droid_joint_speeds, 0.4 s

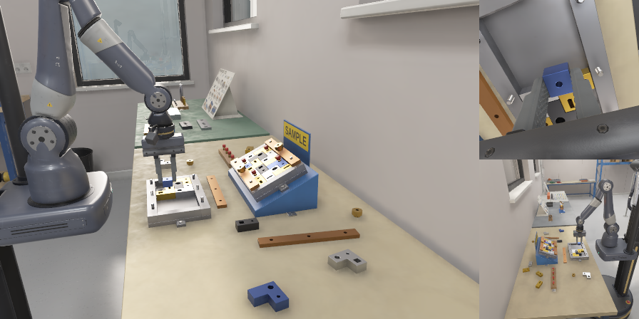R joints 4 19 122 -1 39 90, 342 -19 92, 1 -1 -100, -100 5 -1, 27. Torso joints 537. Base. Camera 320 -981 457, 22 92 -32, 97 -25 -3

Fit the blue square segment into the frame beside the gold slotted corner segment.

[-0.58, 0.08, 0.15, -0.01, -0.24, 0.48, 1.00, 0.000, 0.000, 0.000, 0.000]
